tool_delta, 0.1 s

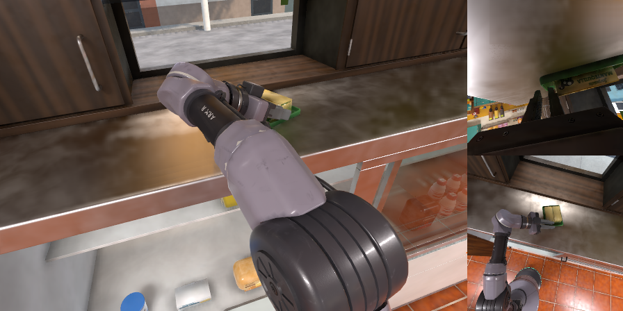R 97 268 547, 70 45 55, -60 -4 80, 16. Camera 1525, -4 58 82, 100 6 0

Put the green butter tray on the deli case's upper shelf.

R508500508500500500500
